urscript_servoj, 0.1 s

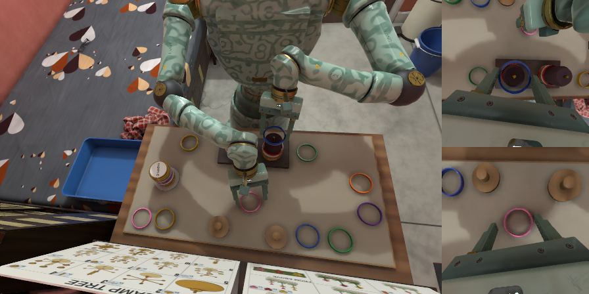R joints 79 10 -79 74 74 -87 -107, 627 1 46, 40 12 -91, 29 -96 0, 78. L joints 84 28 -77 129 98 -125 -54, 446 61 150, 42 -9 -90, -19 -98 1, 67. Torso joints 245. Base. Camera 829 23 785, -45 -17 -88, -13 98 -12
servoj([1.3788, 0.1704, -1.3737, 1.2880, 1.2891, -1.5119, -1.8708]) # right
rq_move(74) # right
servoj([1.4585, 0.4817, -1.3452, 2.2516, 1.7104, -2.1886, -0.9401]) # left
rq_move(99) # left
set_torso([0.245])
set_base([0.000, 0.000, 0.0000])

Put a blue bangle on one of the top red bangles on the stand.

servoj([1.3750, 0.1720, -1.3736, 1.2799, 1.2844, -1.5016, -1.8816]) # right
servoj([1.4438, 0.4828, -1.3468, 2.2480, 1.6910, -2.1829, -0.9508]) # left
rq_move(110) # left
set_base([0.000, 0.000, 0.0001])
